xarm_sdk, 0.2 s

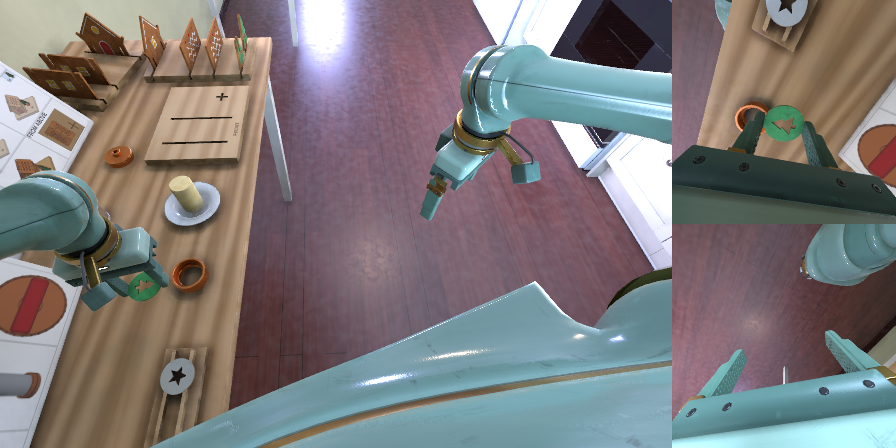R 345 -333 152, 1 -1 -100, -38 92 -1, 110. L 407 199 83, -3 0 -100, 11 99 0, 52. Base. Camera 103 -26 589, 49 -20 -85, -37 -93 0
right.set_servo_cartesian([345.3, -332.9, 152.1, -179.4, 0.4, -157.5])
right.set_gripper_position(850)
left.set_servo_cartesian([407.0, 198.5, 83.5, 180.0, -1.9, 173.4])
left.set_gripper_position(403)
base.move(0.0, 0.0, 0.0)

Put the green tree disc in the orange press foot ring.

right.set_servo_cartesian([345.4, -332.5, 152.1, -179.4, 0.3, -157.5])
left.set_servo_cartesian([407.0, 198.9, 83.4, 180.0, -1.9, 173.4])
left.set_gripper_position(365)
base.move(8.4, 9.2, -4.9)
